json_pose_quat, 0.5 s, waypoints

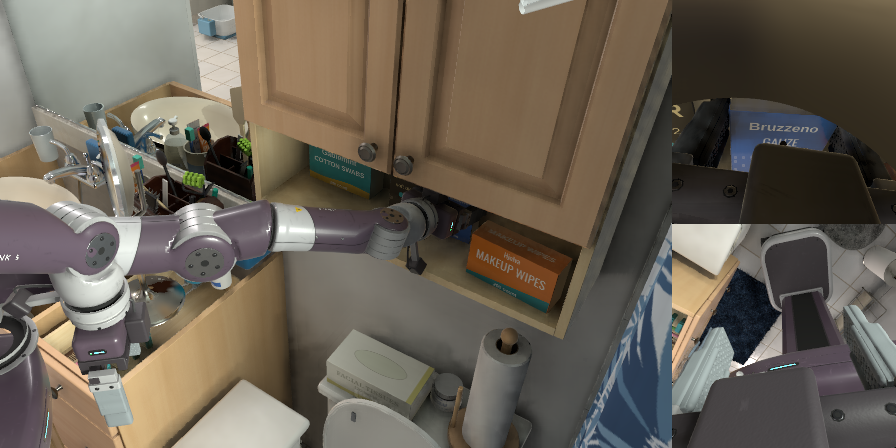R 284 37 94, 0 0 -100, 0 -100 0, 94. L 829 362 78, 78 60 -21, 61 -79 0, 78. Camera 458 -473 703, 14 78 -61, 99 -17 1
{"right": {"position": [0.284, 0.037, 0.094], "rotation": [0.002, -1.000, 0.000, 0.000], "gripper": 0.094}, "left": {"position": [0.829, 0.362, 0.078], "rotation": [0.203, -0.736, -0.248, -0.596], "gripper": 0.078}}

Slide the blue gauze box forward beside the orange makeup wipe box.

{"left": {"position": [0.828, 0.363, 0.082], "rotation": [0.201, -0.735, -0.248, -0.598], "gripper": 0.068}}
